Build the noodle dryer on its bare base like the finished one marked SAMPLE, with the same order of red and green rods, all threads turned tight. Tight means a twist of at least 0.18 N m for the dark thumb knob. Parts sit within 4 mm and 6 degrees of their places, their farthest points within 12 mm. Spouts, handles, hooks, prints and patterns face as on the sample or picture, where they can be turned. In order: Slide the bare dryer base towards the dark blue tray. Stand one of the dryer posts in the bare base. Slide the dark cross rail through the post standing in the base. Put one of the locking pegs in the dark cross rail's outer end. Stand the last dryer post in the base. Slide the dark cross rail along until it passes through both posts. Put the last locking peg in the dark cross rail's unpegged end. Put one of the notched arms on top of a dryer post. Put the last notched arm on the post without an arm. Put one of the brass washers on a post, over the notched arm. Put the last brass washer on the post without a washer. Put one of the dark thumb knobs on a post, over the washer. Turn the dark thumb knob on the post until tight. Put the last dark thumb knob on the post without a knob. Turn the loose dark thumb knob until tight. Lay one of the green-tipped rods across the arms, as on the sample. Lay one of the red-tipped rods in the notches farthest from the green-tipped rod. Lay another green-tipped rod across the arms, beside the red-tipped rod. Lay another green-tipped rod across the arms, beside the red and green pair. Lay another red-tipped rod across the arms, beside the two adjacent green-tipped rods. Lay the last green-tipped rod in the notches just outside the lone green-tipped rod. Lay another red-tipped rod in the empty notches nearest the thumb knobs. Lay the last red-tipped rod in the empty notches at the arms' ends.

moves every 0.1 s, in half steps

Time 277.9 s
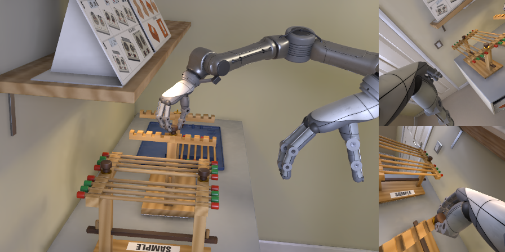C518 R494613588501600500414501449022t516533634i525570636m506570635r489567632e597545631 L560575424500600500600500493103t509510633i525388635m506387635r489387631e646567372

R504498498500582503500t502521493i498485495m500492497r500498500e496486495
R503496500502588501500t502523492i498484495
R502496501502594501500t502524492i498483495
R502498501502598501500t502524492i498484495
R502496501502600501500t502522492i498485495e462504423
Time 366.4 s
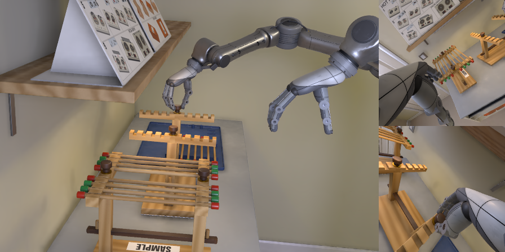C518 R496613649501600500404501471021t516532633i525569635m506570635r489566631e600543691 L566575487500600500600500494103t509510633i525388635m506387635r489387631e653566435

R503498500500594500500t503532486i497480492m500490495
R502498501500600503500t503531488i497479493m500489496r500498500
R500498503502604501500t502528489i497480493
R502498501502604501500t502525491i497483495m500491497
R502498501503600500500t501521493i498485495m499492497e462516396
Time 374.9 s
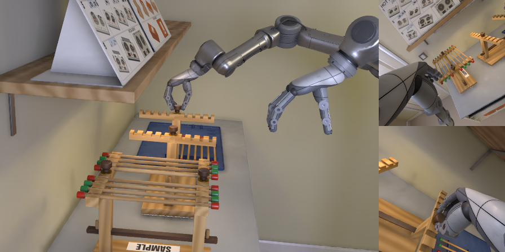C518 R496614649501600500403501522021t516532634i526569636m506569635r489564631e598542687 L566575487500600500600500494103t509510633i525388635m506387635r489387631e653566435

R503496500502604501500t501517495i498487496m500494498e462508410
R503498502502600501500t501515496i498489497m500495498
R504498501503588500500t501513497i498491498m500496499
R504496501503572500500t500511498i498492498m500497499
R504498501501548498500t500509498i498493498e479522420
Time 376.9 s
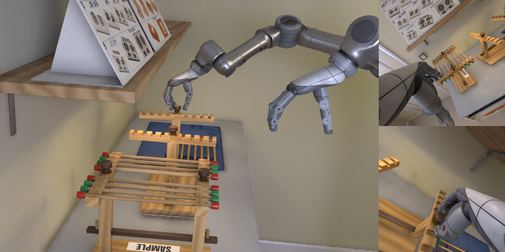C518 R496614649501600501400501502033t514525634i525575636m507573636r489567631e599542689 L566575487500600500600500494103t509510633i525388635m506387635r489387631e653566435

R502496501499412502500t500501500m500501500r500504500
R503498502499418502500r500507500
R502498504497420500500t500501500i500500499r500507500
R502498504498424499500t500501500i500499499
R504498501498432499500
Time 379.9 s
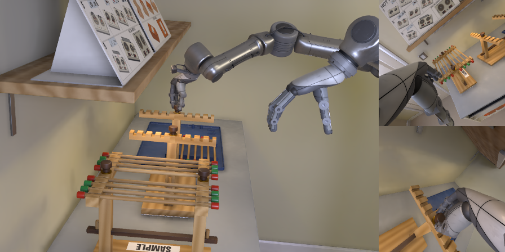C518 R496613649500600500458500591021t516533634i525570635m506570635r489565631e589547662 L566575487500600500600500494103t509510633i525388635m506387635r489387631e653566435

Rt500511497i499493498m500496498
R504498501500494500500t500504499i500498499m500499499
R503498502500480500500t500500499i500501500m500501500
R505498504500448500500t500499500r500501500
R504498505500416500500m500501500r500502500e526476583
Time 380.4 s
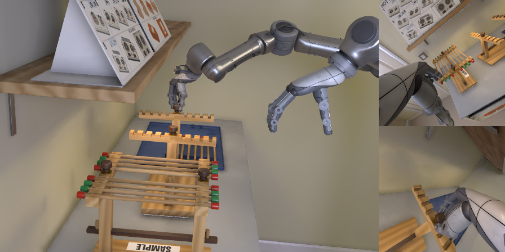C518 R496613648500600501443500582024t515531634i525572635m506571635r489565631e591546668 L566575486500600500600500494103t509510633i525388635m506387635r489387631e653566435

R506498505499398502500t500499500i500501500m500501500r500502500
R506498505497392500500t500498500i500503500m500504500r500504500
R505498504497392500500t500497500e533504576
R502498501497394500500r500503500
R503498500497402500500t500498500i500499500r500505500
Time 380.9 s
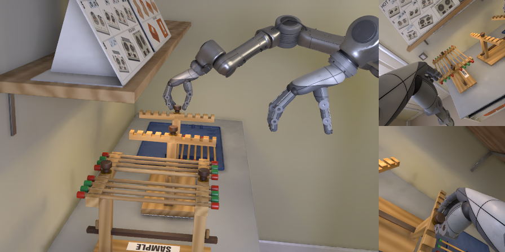C518 R496613649500600501401500511030t515528634i525575635m506575635r489570631e599543689 L566575487500600500600500494103t509510633i525388635m506387635r489387631e653566435

R502498501497410500500i500499500r500505500
R502498504499416502500
R502496504499418502500
R503498502498424499500
R504498501498434499500
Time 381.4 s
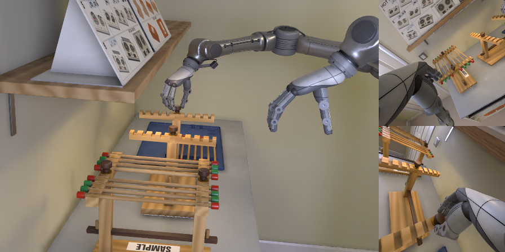C518 R496613649500600501426500432031t515527634i525574635m506575635r489575631e598553689 L566575487500600500600500494103t509510633i525388635m506387635r489387631e653566435

R506500499498456499500
R506500499498480499500
Rm500499500
hold
hold
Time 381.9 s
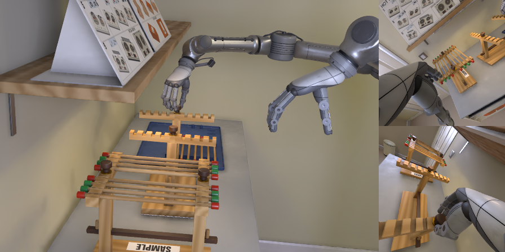C518 R496613648500600500442500419031t515527634i525574635m506574635r489575631e595557684 L566575486500600500600500494103t509510633i525388635m506387635r489387631e653566435

hold
R503498502500516500500t500501500i500499500m500498500r500498500
R503498502500534500500t501504500i500496500m500495500r500495500e512480524
R506496502502554501500i500496500m500495500r500495500
R506496502500570503500i500496500m500496500r500496500
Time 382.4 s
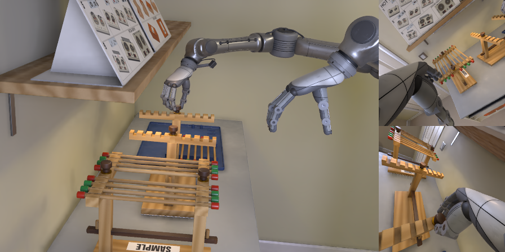C518 R495613649501600501425501434025t515530634i525571635m506570636r489571631e598552689 L566575486500600500600500494103t509510633i525388635m506387635r489387631e653566435

R507498500499578502500t500499500i500499500m500499500r500497500
R504498501499580502500t501515496i499492498m500495498r500496500
R503500500499586502500t503530489i498485495m500491496e495484486
R503500500499594502500t504537485i498481493m500489495
R502500501500600500500t503532487i498482493
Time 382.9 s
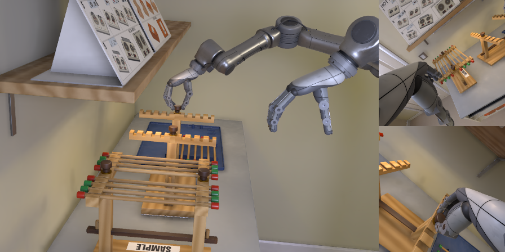C518 R496613649500600500400500504020t516533633i525569635m506570635r489566631e599543690 L566575486500600500600500494103t509510633i525388635m506387635r489387631e653566435

R502498501502604501500t503530488m500488495r500498500
R502498501502604501500t502526490i497483494e459510408
R502498501502600501500t502523492i497486495m500490496
R504498501501588498500t501519494i498488497m499491497
R506498502501570498500t501517495i498489497m499492497
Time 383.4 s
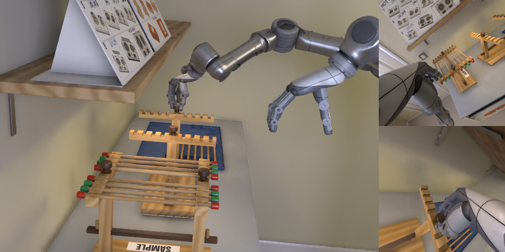C518 R496613648499600499440500580021t516533633i525569635m507570635r489564631e591545670 L566575486500600500600500494103t509510633i525388635m506387635r489387631e653566435

R506498502501548498500t501515496i499490497
Rt501513496i499492497m500493497
R505500504503506500500t500512497m500494498
Rt501513497
R506498502500500500500t501517495i498490497m500493497
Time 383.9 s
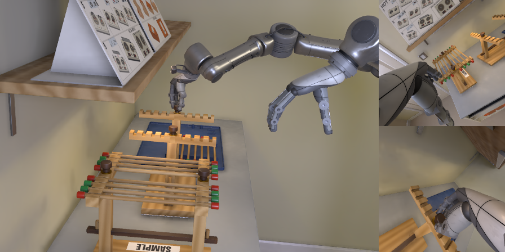C518 R496613649500600500459500591021t516532634i526569635m506569635r489564631e589548662 L566575487500600500600500494103t509510633i525388635m506387635r489387631e653566435

Rt501519494m500492497e498500489
Rt501519494i498489497r500499500
Rt501519494
Rt501519494m500491497
Rt501518494
Rt501518495
R504500505t501517495m500492497
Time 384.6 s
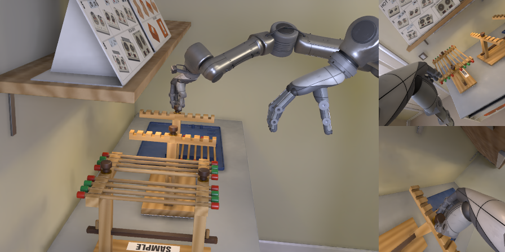C518 R496613648500600500458500591021t516532634i525569635m506569636r489563631e589547662 L566575486500600500600500494103t509510633i525388635m506387635r489387631e653566435

Rt501517495i498490497
Rt501516495
Rt500515495
Rt500515496i499491497m500493497
Rt500511497i499493498m500495498
R503500502500494500500t500504499i500498499m500498499
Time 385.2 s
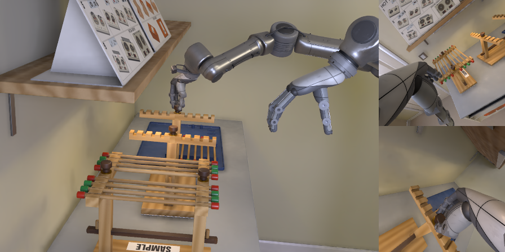C518 R496613649500600500458500591022t515532634i525569635m506569636r489563631e589547662 L566575486500600500600500494103t509510633i525388635m506387635r489387631e653566435

R503500502500480500500t500501500i500501500m500501500
R503500502500448500500t500499500r500501500
R504500505500416500500i500501500m500501500r500502500e526480586
R505500506499398502500t500499500m500501500r500502500
R506498505497392500500t500498500i500503500m500504500r500504500
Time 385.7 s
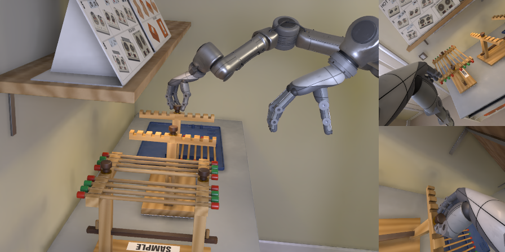C518 R496614649500600501412500548026t515529634i525572635m506571636r489565631e594543679 L566575487500600500600500494103t509510633i525388635m506387635r489387631e653566435

R505498504497390500500t500497500m500504500e532504575
R503498502497392500500m500502500
R503496500497402500500t500499500
R502496501499412502500
R500496503499416502500m500501500r500501500
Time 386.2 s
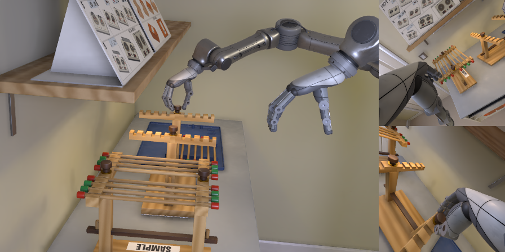C518 R496614649500600501407501462031t515527634i525574635m506574636r489568631e600545692 L566575486500600500600500494103t509510633i525388635m506387635r489387631e653566435

R502496504497416500500r500505500
R503496502497424500500r500507500
R503498502498434499500
R504498501500456500500
R507500498500480500500
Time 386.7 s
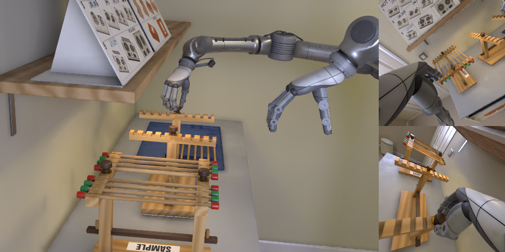C518 R495614649500600500441500419031t515527634i525574635m506575636r489575631e595556685 L566575486500600500600500494103t509510633i525388635m506387635r489387631e653566435

hold
hold
R504496505500502500500m500499499r500499500
R502498504500516500500t500503500i500497500m500495499r500496500
R503498502500534500500t501504500i500495500m500495500r500495500e512482524
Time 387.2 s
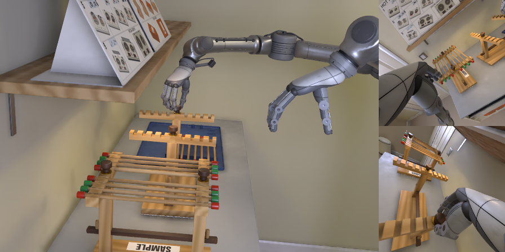C518 R495614649500600500435501424028t515529634i525572635m506572635r489572631e595556685 L566575486500600500600500494103t509510633i525388635m506387635r489387631e653566435

R506496502500554500500r500495500
R506496502499568502500t500503500i500497500m500497500
R507498500499578502500t501514497i499492498m500497499r500496500e515442511
R506498499499582502500t503529489i498484494m500492496
R503498500500586500500t504536484i497480492m500489495e496482485
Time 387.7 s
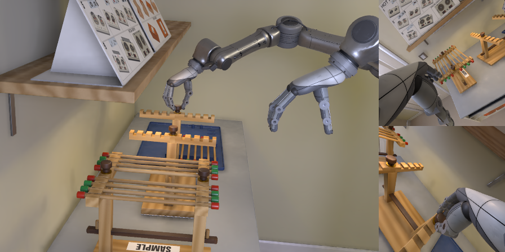C518 R496614649501600500402501479020t516533633i525569635m506570635r489566631e600543691 L566575486500600500600500494103t509510633i525388635m506387635r489387631e653566435

R503498500500594500500t503530488i497482494m500490496
R502498501500600503500t502528489m500488496r500498500
R502498501502604501500t502526490i498482494m500489496
R502498501502604501500t501522492i498485495m500490497
R502498501500600500500t501518494i498487496m500493498e460516399
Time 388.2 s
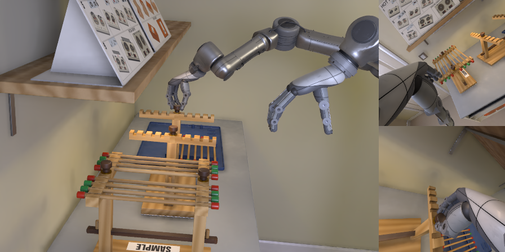C518 R496613649500600499418500557020t516534633i525569635m506570635r489564631e594544680 L566575487500600500600500494103t509510633i525388635m506387635r489387631e653566435

R504498501501588498500t500515496i498489497
R504498501501570498500t500513496i499490497
R506498502503548500500t500512496
Rt500512497i499492498m500495498
R506498502501506498500t500512497
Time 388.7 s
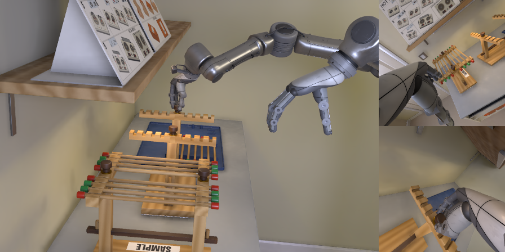C518 R496613649499600500458500591021t516532634i525569635m506570635r489564631e589547663 L566575486500600500600500494103t509510633i525388635m506387635r489387631e653566435

R505498504t501516495i498490497m500494497
Rt501516495m500494498
Rt501517495m500493498r500499500
R504498501t501517495i498489497
R504498501500496500500t500509498i499495499m500496499
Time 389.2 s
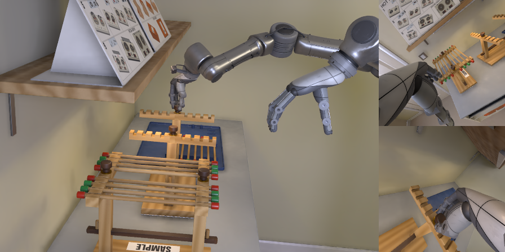C518 R496613649500600500458500591021t516532634i525569636m506570636r489563631e589548662 L566575486500600500600500494103t509510633i525388635m506387635r489387631e653566435

R504498501500488500500t500499500i501500500m500500499r500501500
R503498502500466500500i500501500m500501500e509490531
R504498505500430500500r500502500
R505498506500404500500t500500499i499501500m500501500r500502500e533478596
R506500505497394500500t500499500i500501500m500502500r500502500e535490595
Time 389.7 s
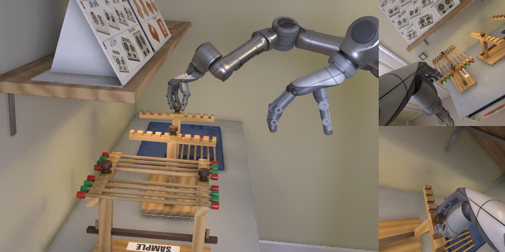C518 R496614649501600501417500556025t515530634i525571636m506571636r489566631e593543676 L566575487500600500600500494103t509510633i525388635m506387635r489387631e653566435

R505498504497392500500t500497500i500503500m500504500r500504500e533502581
R503498502497392500500i500503499m500503500
R502498501497398500500
R502496501497406500500t500501500
R502496504499414502500t500500501r500503500
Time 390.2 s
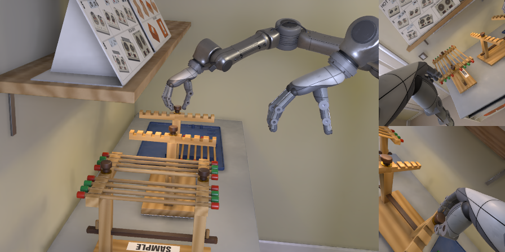C518 R496613649501600501405501469031t515528634i525574635m506575636r489569631e600545692 L566575486500600500600500494103t509510633i525388635m506387635r489387631e653566435

R503496502499416502500r500506500
R503498502497420500500t500499500
R503500502497430500500
R503500502498444499500
R504500501498468499500
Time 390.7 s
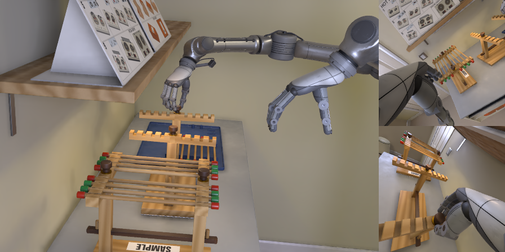C518 R495613649500600500440500420032t515527634i525575635m506575636r489575632e596556686 L566575487500600500600500494103t509510633i525388635m506387635r489387631e653566435

R506498499500488500500
hold
hold
hold
R503500502500502500500i500501500m500499499r500499500
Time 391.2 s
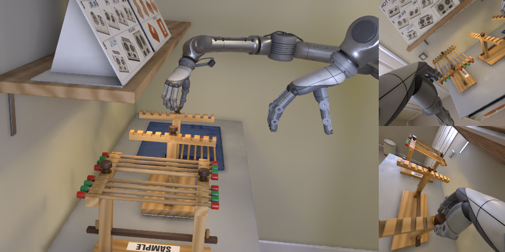C518 R496613649500600500442500419032t515527634i525575635m506575636r489575632e595557684 L566575487500600500600500494103t509510633i525388635m506387635r489387631e653566435

R503500502500516500500t501503500i500497500m500496499r500496500e501492506
R503498502500534500500t501504500m500495500r500495500
R506496502500554500500t501504500i500496500r500495500
R506496502500568500500t501503500i500496500m500497500e519450524
R506498502499578502500t500506499i499497500r500497500
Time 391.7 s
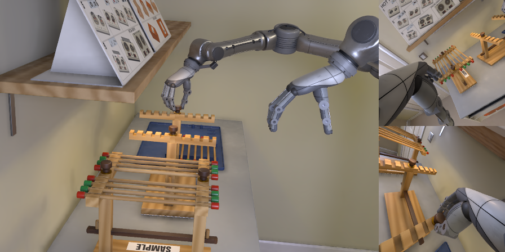C518 R496614649501600501417501444024t515530634i525571635m506570635r489569632e599549691 L566575487500600500600500494103t509510633i525388635m506387635r489387631e653566435

R504498501499582502500t502522493i498489497m500494498r500497500
R504500498500586500500t504536485i498481493m500490496e498486489
R503498500500594500500t503533486
R502498501502600501500t503530488i498480493m500489496r500498500
R502498501502604501500t502527490i497481494
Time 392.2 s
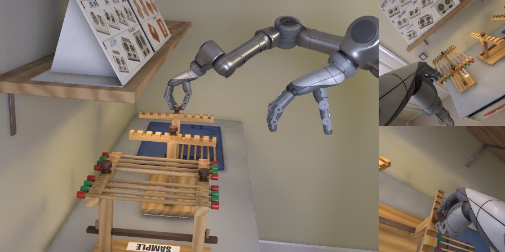C518 R496614649501600499405501531020t516534633i526571635m507569635r489565632e598543687 L566575487500600500600500494103t509510633i525388635m506387635r489387631e653566435

R503498500502604501500t502524492i497484495m499491497
R502498501503600500500t501520493i497487496m499492497e461518397
R503498502503588500500t501516495i498489497m499494498
R504498501503570500500t501513496i498491497m500495498
R506498502501548498500t500512497
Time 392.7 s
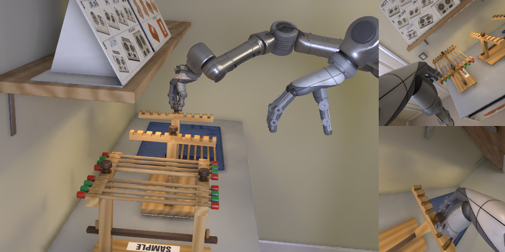C518 R496614649500600499453500588021t516533634i525571635m506569635r489565631e590547667 L566575486500600500600500494103t509510633i525388635m506387635r489387631e653566435

Rt500511497
R505498504501506498500t501514496i499490497
Rt501516495
Rt501517495i499489497
R503498502502500501500t501518495m500494498
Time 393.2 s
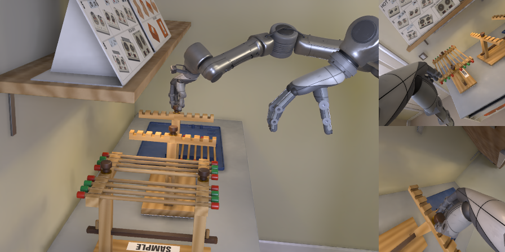C518 R496614649501600500458501591021t516533634i525571635m506568635r489565631e589548662 L566575487500600500600500494103t509510633i525388635m506387635r489387631e653566435

Rt501518495i498488497
R505498504t501518495
Rt501516495
Rt500515496i498489497m500494498
Rt500513496i499491497m500495498
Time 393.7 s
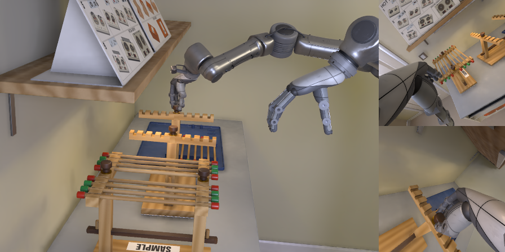C518 R496613649500600500458500591021t516533634i525571636m507568635r489565631e589548662 L566575487500600500600500494103t509510633i525388635m506387635r489387631e653566435

R504498501500496500500t500507498i499495499m500498499
R504500501500488500500t500501500i501500500m499500500
R503498502500464500500t500499500i500501500m500501500r500501500e510488534
R504498505499430502500
R505500506497406500500i500501500m501501500r500502500e530480594
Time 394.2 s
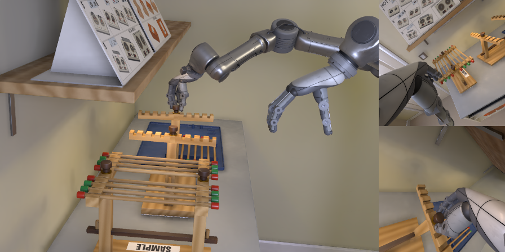C518 R496614649500600501429500571024t515531634i525573636m507569635r489566631e591545671 L566575486500600500600500494103t509510633i525388635m506387635r489387631e653566435

R505500506497394500500t500499500i500501500m500502500r500502500e534488592
R503498502497390500500t499497500i500504500m500505500r500504500
R504498501497392500500t499496500m500504500
R503498500499398502500t500497500i500501500m500503500r500503500
R502496501499406502500r500505500
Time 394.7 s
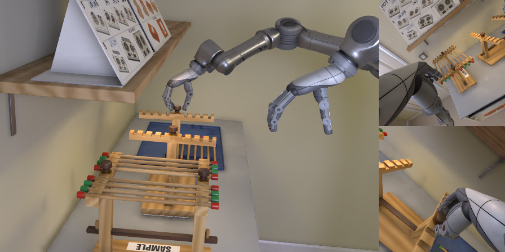C518 R496614649501600501401501484032t515527634i525576636m507574635r489570632e599545691 L566575487500600500600500494103t509510633i525388635m506387635r489387631e653566435

R502496504497414500500i500498500r500505500
R502496504497418500500r500504500
R503496502497420500500
R502498501497430500500
R503500500497444500500
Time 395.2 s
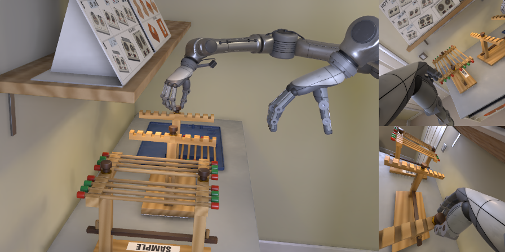C518 R495614649500600500434500425032t515527634i525575636m507575635r489575632e597555688 L566575487500600500600500494103t509510633i525388635m506387635r489387631e653566435

R506500499500468500500
R507498500500488500500
hold
hold
R505498504500516500500t500502500i500496500m500498500r500497500
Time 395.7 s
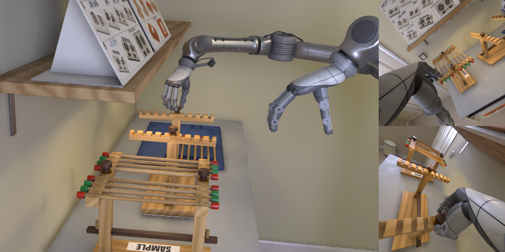C518 R496614649500600500441500419031t515527634i525574636m507575635r489575632e595557684 L566575487500600500600500494103t509510633i525388635m506387635r489387631e653566435

R503498502500534500500t501505500i500494500m500495500r500494500e511478523
R503498502502556501500m500495500
R506496502502570501500t501504501i499499500m500496500
R507498500500578500500t500507498i499495498m500498499r500496500
R504498501499580502500t502520493i498487495m500495497r500495500
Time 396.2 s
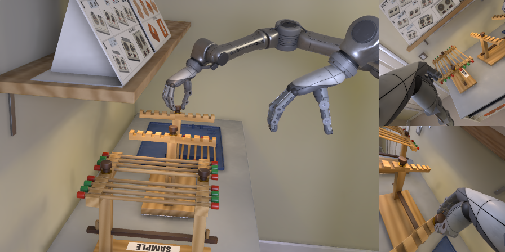C518 R496614649501600500407501464023t515531634i525569635m507571636r489568632e600546692 L566575487500600500600500494103t509510633i525388635m506387635r489387631e653566435

R503500500499586502500t503527489i498483494m500492496e495488489
R503498500500594500500t502523492i498486496m500493498
R502498501500600500500t502524492i498484495m499492498r500499500
R502498501502604501500t502524492i498483495
R504498501502604501500t502522492i498484495
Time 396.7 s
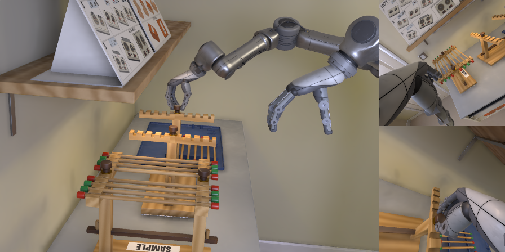C518 R496614649500600499413501549021t516532634i526569636m506570635r489564632e596544684 L566575487500600500600500494103t509510633i525388635m506387635r489387631e653566435

R504498501503600500500t501520494i498487496m500494498e461514397
R503498502503588500500t501516495i498489497m500495498
R504498501503572500500t500514496i498490497m500496498
R506498502501548498500t500512496i498491497
R506498502501522498500t500511497i498492497m500497498
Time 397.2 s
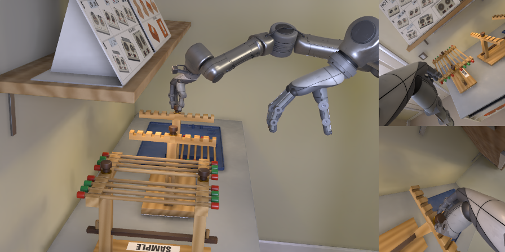C518 R496614649500600500456500590022t515532634i526569636m506570635r489564632e589548664 L566575486500600500600500494103t509510633i525388635m506387635r489387631e653566435

Rt500511497m500497499
Rt501516495i498490497m500496498
Rt501521493i498487496m500494498
Rt501522493i498486496
R506498502500496500500t500511497i499493498m500497499
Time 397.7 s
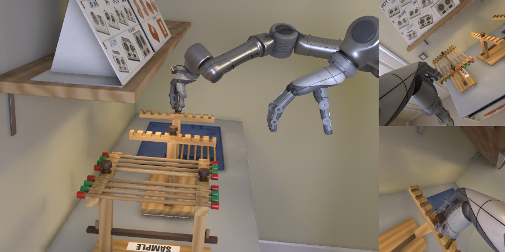C518 R496614649500600500458500591021t516532634i525569636m506570635r489564632e589548663 L566575486500600500600500494103t509510633i525388635m506387635r489387631e653566435

R505498504500490500500t500499500i500500499m500501500
R505498504498466499500i500501500r500501500
R505498504498430499500t500499500m500501500e519478569
R504498505497404500500t500499500i500501500m500501500r500502500
R506496505497394500500t500499500m500502500r500502500
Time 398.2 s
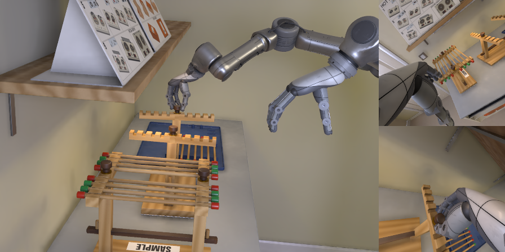C518 R496614649501600500417500556026t515529634i525571636m506571635r489566632e593544677 L566575486500600500600500494103t509510633i525388635m506387635r489387631e653566435

R505498504497392500500t500497500i500502500m500503500r500503500e534502582
R503498502497392500500i500502500
R502498501497398500500t500499500
R503498500496406502500
R502496501498414503500i500499500
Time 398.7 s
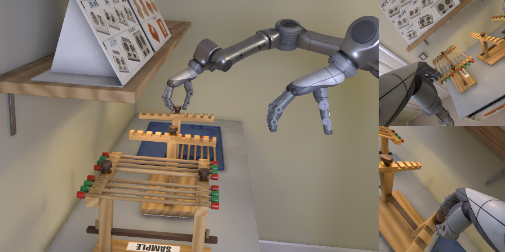C518 R496614649501600501405501469031t515527634i526574636m506574635r489568632e600546692 L566575486500600500600500494103t509510633i525388635m506387635r489387631e653566435

R503496502499418502500i500499500r500501500
R502496504498420499500i500501500r500502500
R502498501498428499500r500502500
R503500500497442500500r500502500
R506498499497468500500r500503500
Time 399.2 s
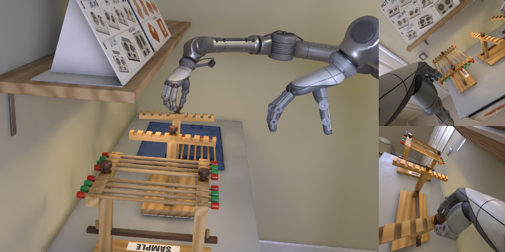C518 R495614649500600500440500420031t515527634i526575636m506574635r489571632e595556686 L566575487500600500600500494103t509510633i525388635m506387635r489387631e653566435

R507498500i499500500r500505500
Rt500499500
hold
R503498502502504501500t500501501i500497500m500498500r500497500
R503498502502518501500t501504501i500494500m500495500r500494500
